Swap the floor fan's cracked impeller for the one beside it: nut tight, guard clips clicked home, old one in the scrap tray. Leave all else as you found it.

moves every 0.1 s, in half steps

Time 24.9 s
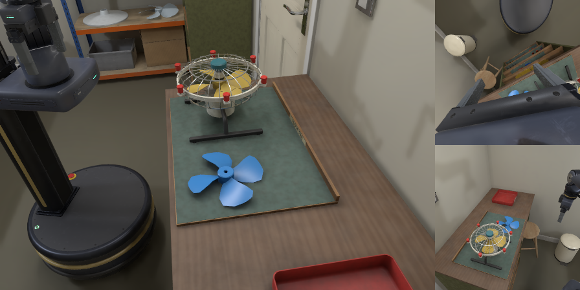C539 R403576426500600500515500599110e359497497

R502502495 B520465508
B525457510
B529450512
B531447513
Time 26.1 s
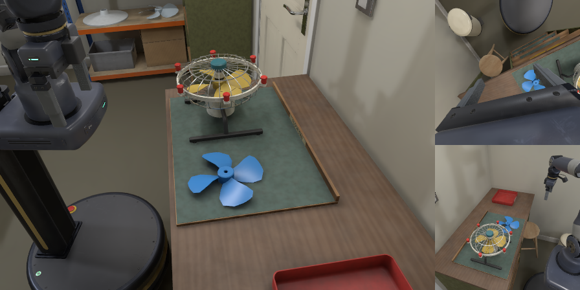C539 R432577380499600500507500600110e383497446

B507484503
B514471507
B519459509
B523452510
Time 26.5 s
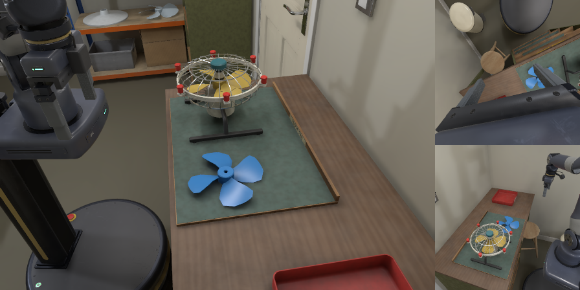C539 R439576368500600500505500600110e388497436

B525446512
B526444513
B526445513
B525447512
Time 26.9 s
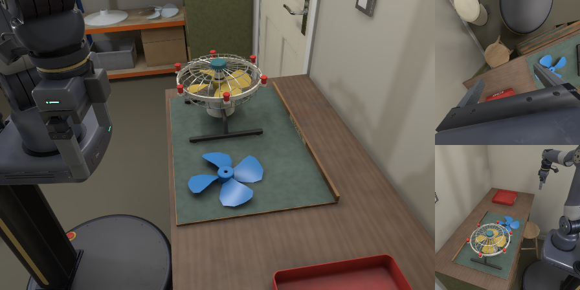C539 R453577346499600500501500600110e399497412

B522453510
B518461508
B513472506
B508483504
